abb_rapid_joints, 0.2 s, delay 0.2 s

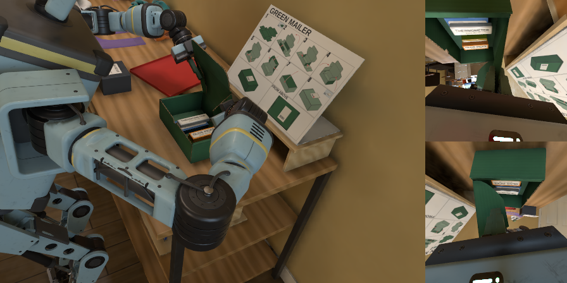R joints 113 65 -87 113 118 -44 -64, 509 -177 166, 22 76 -61, -95 2 -32, 0. L joints 96 38 -61 102 92 -58 -45, 554 46 176, 19 -76 -62, 95 -2 31, 7. Torso joints 387. Base. Camera 37 -819 747, 44 62 -65, 87 -48 12
T_ROB_R: MoveAbsJ [112.7,65.2,-87.4,112.7,117.6,-43.6,-64.0], vmax, fine, tool0;
T_ROB_R: g_MoveTo 0.0;
T_ROB_L: MoveAbsJ [95.6,38.1,-61.3,102.0,92.3,-58.2,-45.1], vmax, fine, tool0;
T_ROB_L: g_MoveTo 7.3;
Set_torso [387.0];
Set_base [0.0,0.0,0.0];

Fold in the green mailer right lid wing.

T_ROB_R: MoveAbsJ [108.2,68.6,-91.1,123.5,99.7,-28.0,-60.5], vmax, fine, tool0;
T_ROB_R: g_MoveTo 0.3;
T_ROB_L: MoveAbsJ [89.7,43.9,-62.6,115.9,73.5,-46.9,-41.5], vmax, fine, tool0;
T_ROB_L: g_MoveTo 0.1;
Set_base [0.0,0.1,0.0];
